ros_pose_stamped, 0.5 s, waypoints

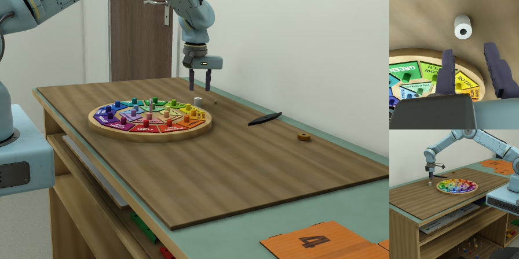R 663 236 831, 0 0 -100, 88 -48 0, 34. Base. Camera 3 -894 1126, 48 82 -31, 87 -50 4
pose: {position: {x: 0.6626, y: 0.2363, z: 0.8313}, orientation: {x: 0.859, y: 0.512, z: -0.002, w: 0.001}}
gripper: {position: 0.0335}
base: {forward: 0.0000, left: 0.0000, turn_left: 0.000}

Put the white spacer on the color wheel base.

pose: {position: {x: 0.6685, y: 0.2446, z: 0.7996}, orientation: {x: 0.860, y: 0.510, z: -0.001, w: 0.002}}
base: {forward: 0.0000, left: 0.0002, turn_left: 0.000}
